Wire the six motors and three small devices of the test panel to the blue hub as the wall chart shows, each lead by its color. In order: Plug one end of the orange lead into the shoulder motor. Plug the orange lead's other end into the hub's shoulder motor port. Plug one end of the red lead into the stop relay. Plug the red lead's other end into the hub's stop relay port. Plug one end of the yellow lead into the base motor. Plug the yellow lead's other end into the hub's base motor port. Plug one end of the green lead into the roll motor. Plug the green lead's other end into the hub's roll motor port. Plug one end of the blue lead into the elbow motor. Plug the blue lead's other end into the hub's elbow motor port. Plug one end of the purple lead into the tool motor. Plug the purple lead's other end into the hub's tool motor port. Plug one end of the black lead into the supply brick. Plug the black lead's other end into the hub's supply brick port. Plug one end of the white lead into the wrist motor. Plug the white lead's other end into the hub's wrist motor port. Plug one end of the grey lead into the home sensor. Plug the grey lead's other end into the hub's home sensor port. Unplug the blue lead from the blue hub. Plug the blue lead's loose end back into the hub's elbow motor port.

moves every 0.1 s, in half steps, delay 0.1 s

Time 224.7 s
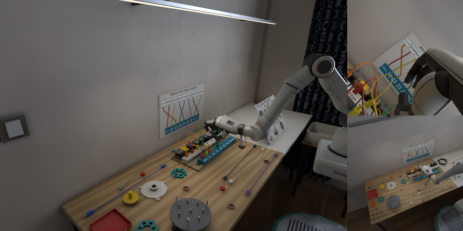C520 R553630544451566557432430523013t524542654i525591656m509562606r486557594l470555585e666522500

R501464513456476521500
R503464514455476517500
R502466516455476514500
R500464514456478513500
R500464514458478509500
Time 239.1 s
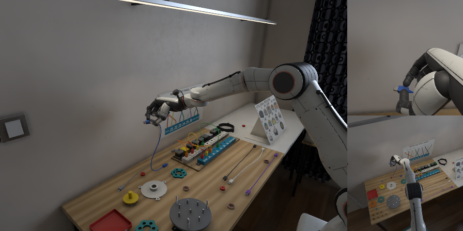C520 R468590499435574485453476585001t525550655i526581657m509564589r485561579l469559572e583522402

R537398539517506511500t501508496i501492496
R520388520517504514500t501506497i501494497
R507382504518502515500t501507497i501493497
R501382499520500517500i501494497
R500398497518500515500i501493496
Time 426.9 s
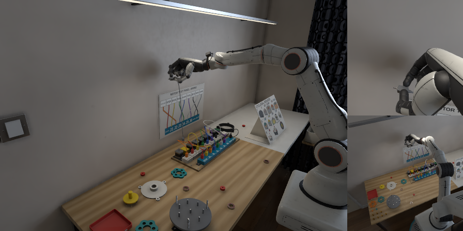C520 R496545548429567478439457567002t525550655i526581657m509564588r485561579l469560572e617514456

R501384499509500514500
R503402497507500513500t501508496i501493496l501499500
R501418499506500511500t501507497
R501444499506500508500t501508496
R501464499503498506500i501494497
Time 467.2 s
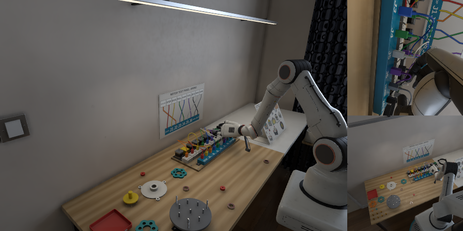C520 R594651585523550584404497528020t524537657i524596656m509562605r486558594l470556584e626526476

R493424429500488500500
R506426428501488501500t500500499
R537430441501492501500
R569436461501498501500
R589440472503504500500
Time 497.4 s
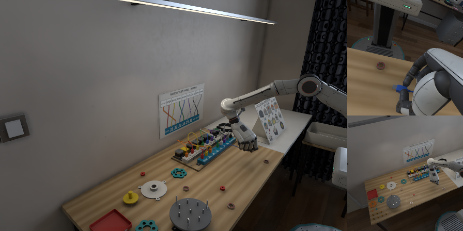C520 R609651533511598516548509413002t524550655i526581657m509564589r486561579l469559572e663547504

R490444516484536543500t502514494i502487493
R486444517485538544500
R483444520488538544500
R482444522491538544500t502514493
R481444523494538544500
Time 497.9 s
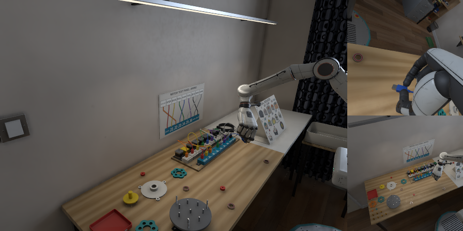C520 R603637537475597507512510401001t524550655i526581657m509564589r486561579l469559572e681527507

R481442523495538545500
R479440522497540544500
R478440520501540542500
R475440520504540542500
R472444518505542541500
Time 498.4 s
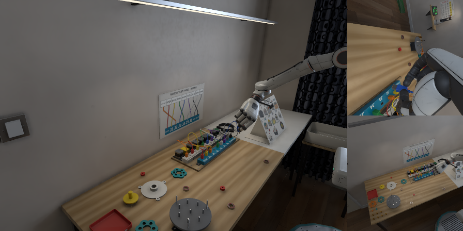C520 R596622543446582518476505403001t525550655i526581657m509564589r486561579l469559572e698513502

R466464506506540537500
R457488492509536531500
R454506484511530527500
R457518478508526521500
R465540475506520517500
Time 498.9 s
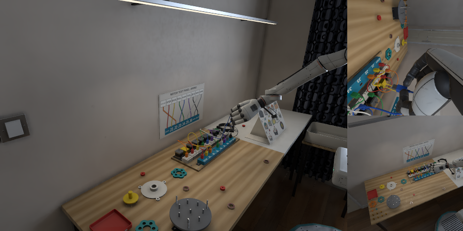C520 R583614545435560546441498419001t525550655i526581657m509564589r486561579l469559572e704508493

R475566474505512513500
R488594478503506508500
R488610486502502504500
R462592519
R436568550
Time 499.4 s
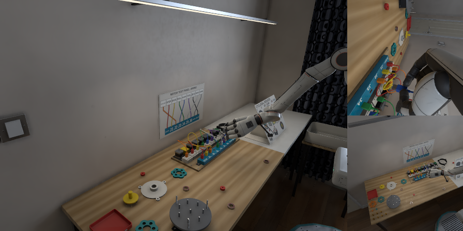C520 R577636541435555553435495425001t525550655i526581657m509564589r486561579l469559572e692515497

R440554551
R458554535
R479542519
R492530509
R497516503
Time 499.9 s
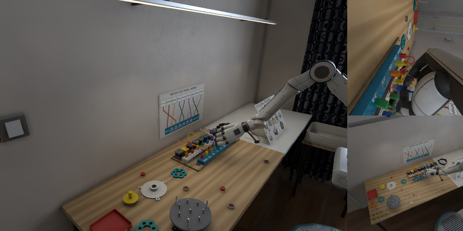C520 R565650552435555553435495424001t525550655i526581657m509564589r486561579l469559572e678530508

Rt501510495i502491495
Rt500506497i501494497
hold
Rt501506497
R500502497503504500500
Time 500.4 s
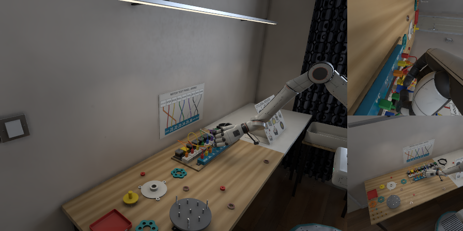C520 R564652552435555553435495424002t524550655i526581657m509564589r486561579l469559572e677532509

R498506496507506498500
R498510496507506498500t501507497
R501510499
R501510499501502499500
R501508499
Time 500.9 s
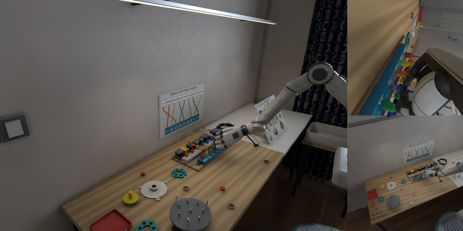C520 R564654551437553557432499427002t525550655i526581657m509564589r486561579l469559572e675533507

R501504499
R503502500
R503502500
hold
hold
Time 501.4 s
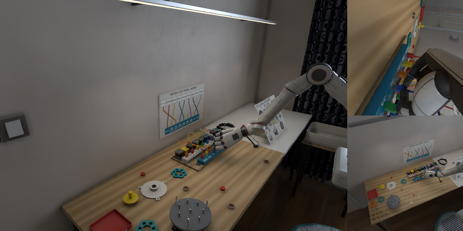C520 R564656551438553557432499427002t524550655i526581657m509564589r486561579l469559572e674534507

R501500501t501508496i502492496
Rt501510496i502491495
Rt501511495i502490494
R503500500t502512495i502488494
Rt502514494i502486493
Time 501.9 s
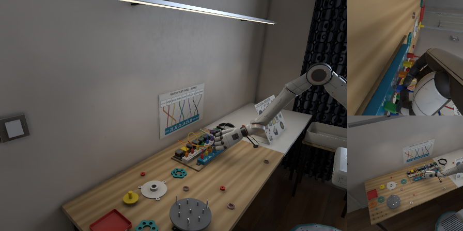C520 R564656551438553557432499427001t524550655i526581657m509564589r486561579l469559572e674534507

R503500500500494500500
R504500501500488500500
R503500503499490501500
R501502501
hold
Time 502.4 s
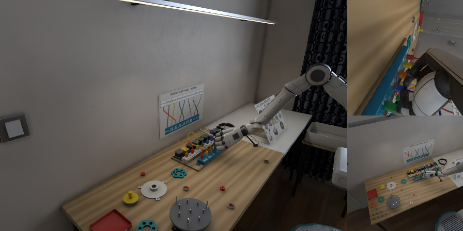C520 R564656551434553553436499423001t524550655i526581657m509564589r486561579l469559572e675535509

R503504500
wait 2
R503504500
R503506500
hold
R503506503
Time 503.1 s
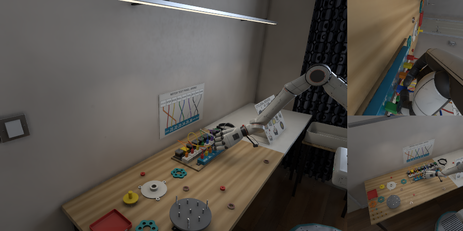C520 R564656551434553553436499423001t524550655i526581657m509564589r486561579l469559572e675535509

hold
hold
hold
R503500500t501507497i501493496
R503496500t501500500i500499500
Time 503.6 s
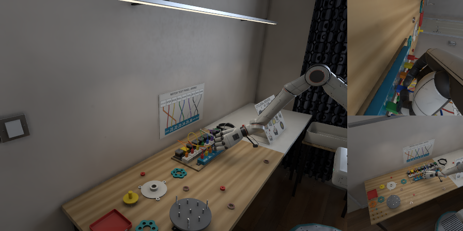C520 R564657551434553553436499423001t524550655i526581657m509564589r486561579l469559572e675535510

Rt500499500i500501500
R501494501t500498500i500502500
R500488503501502501500t500497500i500503500
R497480503499506501500
R496478504499508501500t500499500i500502500
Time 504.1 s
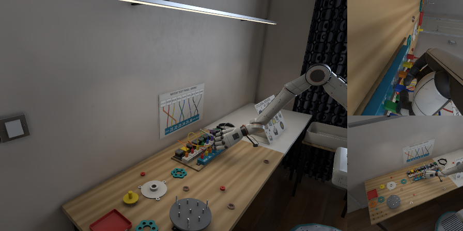C520 R564655552435553554435499424005t524548655i525584658m509564589r486561579l469559572e675535509

R494480506499510501500
R497490503499508501500m500499505r500498503l501498503
Rt500501500i499501499m500498510r500499505l500498505
R501498499m500497511r500496507l501496505
Rm500500508r500498508l501498506
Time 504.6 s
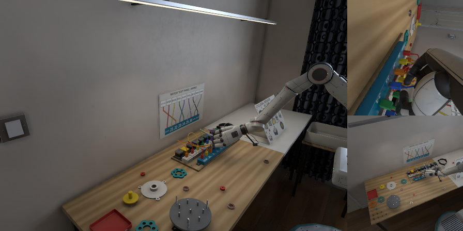C520 R563653553438553557431497428005t524548655i525585657m509562596r486559584l469557576e675533507

Rm500500503r500499506l501500505
Rm499500503r500501505l500500505
Ri500499500m499500503r500500503
R500496500m500500503r500500503l500500502
Rm500501502l501500502
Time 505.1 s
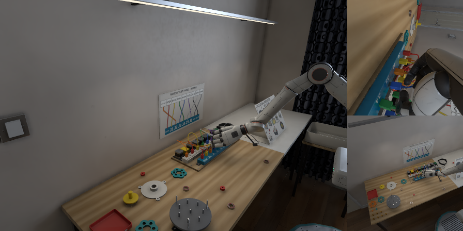C520 R563653553438553557431497428004t524548655i525586656m509561603r486558592l469555583e675533507

Rr500500501
hold
Rm500500501
R501498499t500505500i500496501
R500498497
R501498496t500505500i500495500
Rt500504499i501494499
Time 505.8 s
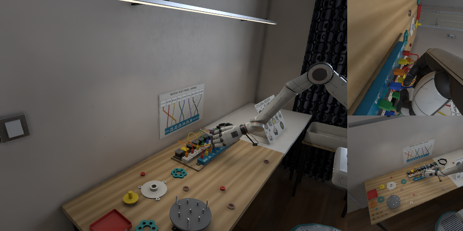C520 R562652552437553557431497428000t524552655i525582657m509561605r486557594l470555585e675533507

R501502501t500503500i501494500
R504504504t500503500i501495500
R506508506t500503500i500495499
R504510504t501503498i501495497m500500499r500500499l500500499
R506514503t501504498m500500497r500500497l500501498
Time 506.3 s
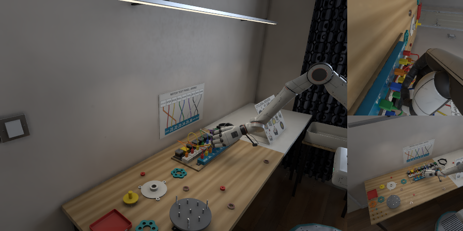C520 R562653553437553557431497428000t524556655i526577658m509561605r486557594l470555585e675533507

R507516501i501495497l500501497
R507520501m500500497r500500497
R506522500l500500498
R506524500
R507528498
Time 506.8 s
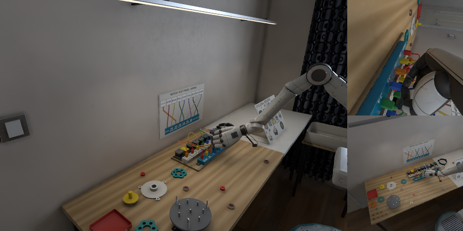C520 R562654553437552557431497428000t523556654i526576656m509562601r486557590l470556581e674534508

R506522500
R506522500
hold
hold
R506512500t501502499i500496499l501500500
R506502500t501495500i499504500m500500501r500500501l501500501
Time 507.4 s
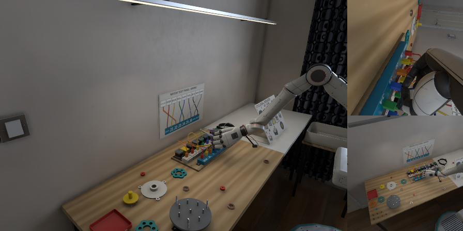C520 R563655553437553557431497428000t523556654i526576656m509562601r486557590l469556581e674535508

R506500500t500486502i498514500m500500503r500500503l500500502
R508498497t500483501i498517500l500500503
R515492490t500486500i498516500m499500503r500500503
R524486481t500494500l500499502
R535482469t500499500i499503500
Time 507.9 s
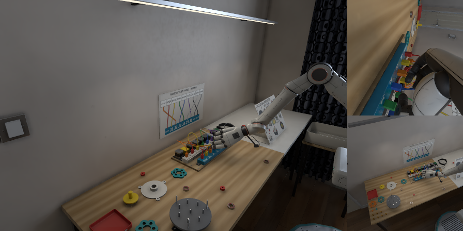C520 R565654552438553557431497428019t524539655i524595656m509561605r486557593l470556584e675533508

R546482458i500499501
R558480448i500498500l501500500
R562482446i500498500
R542488465
hold
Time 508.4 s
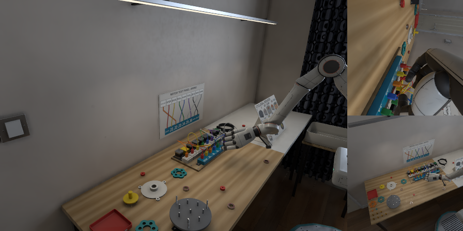C520 R579649539437553557431497428019t524539655i524595656m508561605r486557594l470555585e682523502

hold
R501500501
hold
hold
hold
R504498501
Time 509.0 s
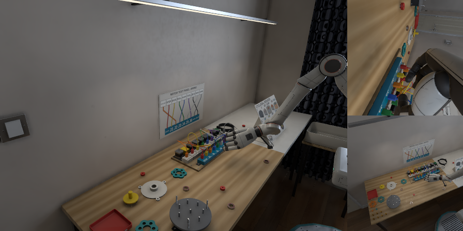C520 R579649539438553557431497428019t524539655i524595657m508561605r486557594l470555585e683522501

hold
hold
hold
R515488487
R531474474
R546454461
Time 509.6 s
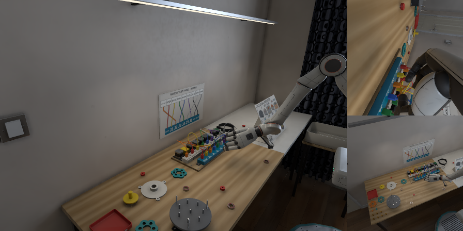C520 R579649539438553557431497428019t524539655i524595657m508561605r486557594l470555585e684521500

R553442454
R557430449
R556426453499500499500
R549432461
R537446469
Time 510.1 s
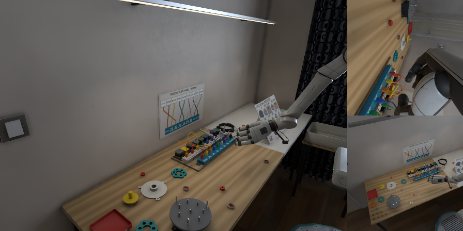C520 R594633526437553557431497428019t524539655i524595657m508561605r486557594l470555585e700507488

R528462477500500500500
R518476484
R510486493
hold
hold
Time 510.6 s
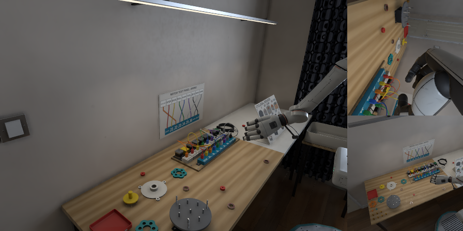C520 R600624520437553557431497428019t524539655i524595657m508561605r486557594l470555585e712502480

hold
hold
hold
R500498500
hold
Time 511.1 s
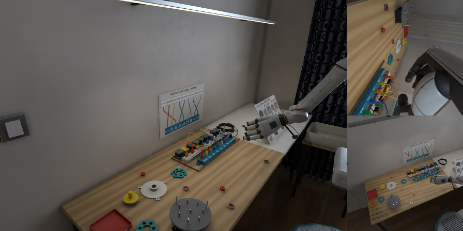C520 R600624521438553557431497428019t524539655i524595657m508561605r486557594l470555585e712502480

hold
hold
hold
hold
hold
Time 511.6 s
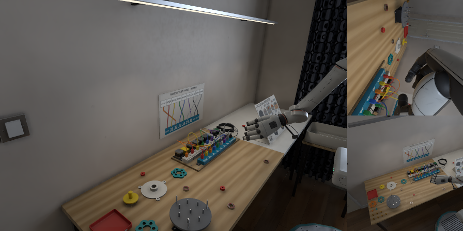C520 R600624521438553557431497428019t524539655i524595657m508561605r486557594l470555585e712502480

done
